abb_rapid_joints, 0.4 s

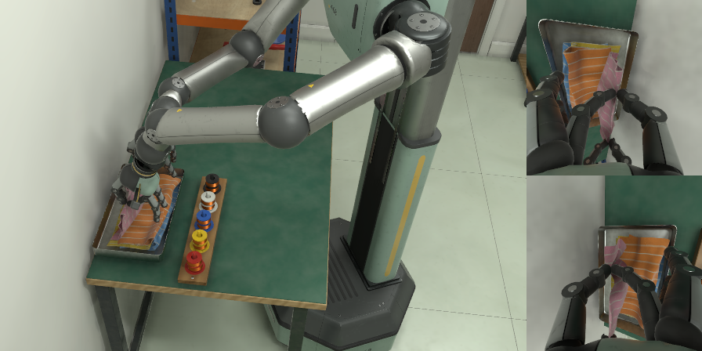R joints 40 -4 -37 65 -29 -102 -99, 638 -48 140, 23 -37 -90, -90 28 -35, 0, tips 0 -13 147, 23 77 145, 0 2 147, -23 86 142. L joints 82 21 -106 66 -47 -2 -67, 701 89 137, 29 -24 -92, 87 -34 36, 0, tips 0 13 146, 23 -77 145, 0 -5 148, -23 -87 142. Torso joints 847. Base. Camera 756 1165 1294, -25 -66 -71, -95 31 4
T_ROB_R: MoveAbsJ [39.9,-4.3,-37.4,65.2,-29.0,-102.1,-98.7], vmax, fine, tool0;
T_ROB_R: g_MoveTo 0.0;
T_ROB_R: Set_thumb [0.0,-13.3,146.8];
T_ROB_R: Set_index [23.0,77.3,145.0];
T_ROB_R: Set_middle [0.0,2.1,147.2];
T_ROB_R: Set_ring [-23.0,86.3,141.8];
T_ROB_L: MoveAbsJ [81.8,20.8,-106.3,65.6,-47.1,-2.1,-67.0], vmax, fine, tool0;
T_ROB_L: g_MoveTo 0.0;
T_ROB_L: Set_thumb [0.0,12.8,146.3];
T_ROB_L: Set_index [23.0,-77.4,144.7];
T_ROB_L: Set_middle [0.0,-4.6,148.1];
T_ROB_L: Set_ring [-23.0,-86.8,141.5];
Set_torso [847.4];
Set_base [0.0,0.0,0.0];

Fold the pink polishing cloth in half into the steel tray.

T_ROB_R: MoveAbsJ [39.9,-4.3,-37.4,65.2,-29.0,-102.0,-98.7], vmax, fine, tool0;
T_ROB_R: Set_thumb [0.0,-1.8,141.7];
T_ROB_R: Set_index [23.0,77.6,144.9];
T_ROB_R: Set_middle [0.0,-10.3,140.9];
T_ROB_R: Set_ring [-23.0,88.5,140.3];
T_ROB_L: MoveAbsJ [81.9,21.1,-106.2,66.0,-47.2,-2.1,-66.9], vmax, fine, tool0;
T_ROB_L: Set_thumb [0.0,2.0,142.2];
T_ROB_L: Set_middle [0.0,10.4,140.9];
T_ROB_L: Set_ring [-23.0,-88.1,140.8];
Set_base [0.1,0.1,0.0];
